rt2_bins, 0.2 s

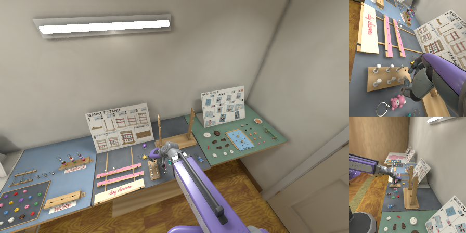R 520 311 48, 0 0 -100, 35 94 0, 4, tips 17 31 104, 18 64 105, 7 36 87, -9 32 79, -18 32 71. Base. Camera 63 174 877, 74 2 -67, 2 -100 0

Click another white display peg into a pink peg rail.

0 127 128 118 128 128 128 244 128 128 128 128 128 128 128 128 128 128 128 128 128 128 128 128 128 128
